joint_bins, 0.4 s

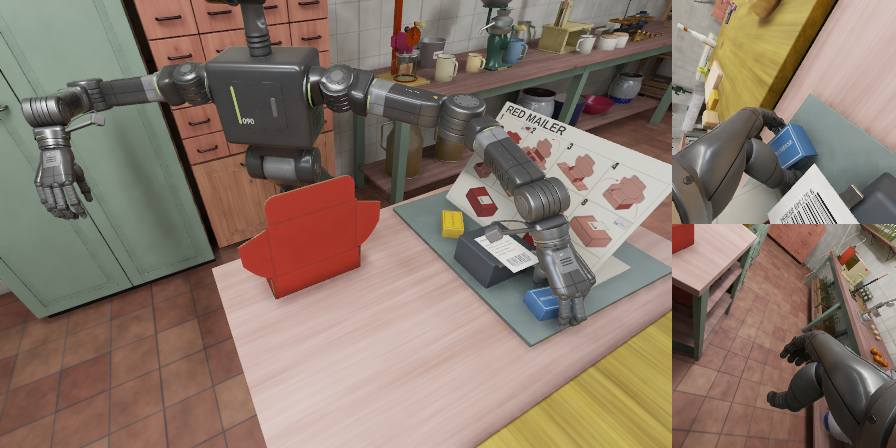R joints 71 79 -58 114 86 -63 5, 450 -323 972, 0 0 -100, 87 49 0, 57, tips 15 10 125, 21 83 126, 4 83 125, -12 84 121, -27 85 109. L joints 59 79 -60 57 71 -51 4, 431 749 854, -18 18 -97, -89 -44 9, 67, tips 15 -6 125, 24 -89 126, 6 -88 126, -10 -40 66, -22 -39 59. Torso joints 258. Base. Camera 959 451 1430, -75 -21 -62, -24 97 -4

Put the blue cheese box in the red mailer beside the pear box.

128 128 128 128 128 128 128 152 128 128 128 128 128 128 128 128 128 128 128 128 128 128 128 128 128 128 128 128 128 128 172 128 126 128 128 130 128 128 131 128 128 128 128 128 128 128 128 128 128 128
